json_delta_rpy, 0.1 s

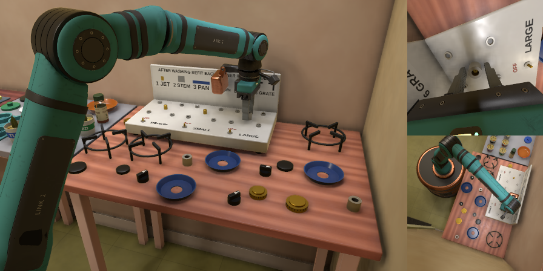R 886 -57 70, 0 0 -100, -96 -27 0, 42. Camera 45 -569 522, 67 56 -48, 63 -77 -2

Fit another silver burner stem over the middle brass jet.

{"arm": {"position": {"x": -1.4, "y": -3.4, "z": 9.8}, "rotation": {"roll": 0.1, "pitch": 0.1, "yaw": -0.3}}}
